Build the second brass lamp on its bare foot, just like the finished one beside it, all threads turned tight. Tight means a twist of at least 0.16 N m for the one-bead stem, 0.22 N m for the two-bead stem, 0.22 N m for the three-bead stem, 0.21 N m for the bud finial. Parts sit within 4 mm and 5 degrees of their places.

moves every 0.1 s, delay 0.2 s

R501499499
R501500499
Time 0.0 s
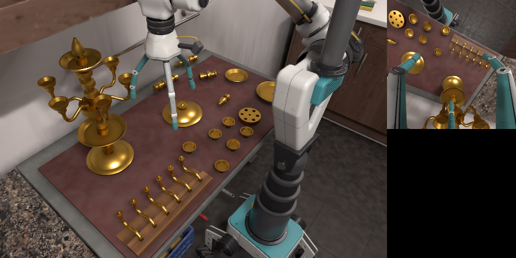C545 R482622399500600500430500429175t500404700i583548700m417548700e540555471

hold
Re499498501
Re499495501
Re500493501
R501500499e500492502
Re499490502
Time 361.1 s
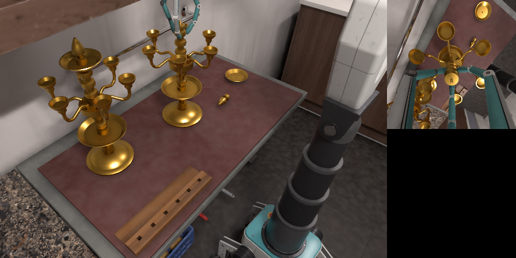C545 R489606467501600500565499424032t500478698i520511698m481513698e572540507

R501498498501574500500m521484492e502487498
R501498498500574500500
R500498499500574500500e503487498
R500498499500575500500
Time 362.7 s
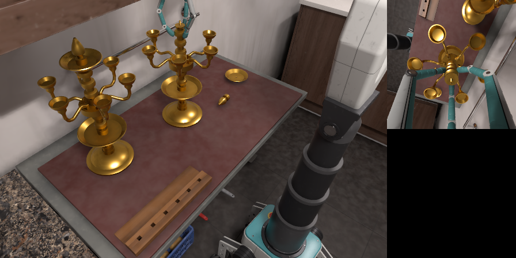C545 R489606467500600500453500588033t500478698i520511698m480512699e574520501

R501498498500574500500e499479485
R501498498500562500500
R501497499500540500500
R501498498
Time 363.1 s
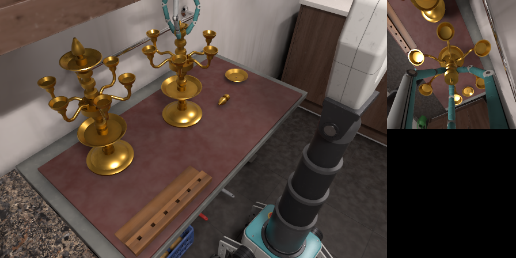C545 R489606467500600500532500595033t500477698i520511698m480512699e574513496

hold
hold
hold
Rt500512497i484493495m514488495
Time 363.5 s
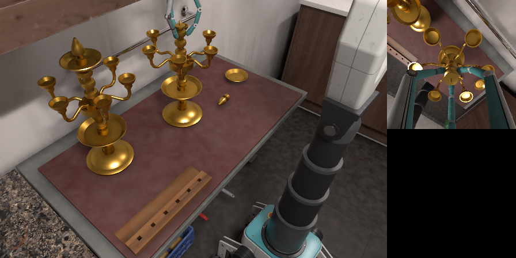C545 R489606467500600500547500588033t500477699i520511699m480512699e574512495

Rt500504499i494497498m505496498
Rt500499500i501500500m499500500
R501498498500497500500t500499500i501501500m499501500
R501498498500477500500t500499500i501501500m499501500
R500498498500454500500t500498500i501501500m498501500e499515510
R500499498500436500500t500497500i502501500m497502500
R500499499500428500500m498501500e499521513
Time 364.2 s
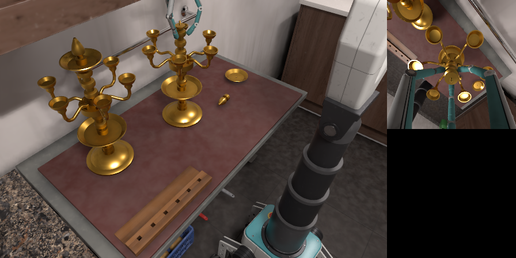C545 R489606467500600500536500593038t500474699i522513699m478513699e574512496

R500500498500426500500t500499500
R500499498500426500500t500499500i501501500m499500500
R500500498500426500500i501501500e498521510
R500499498500426500500t500499500i502501500m498501500
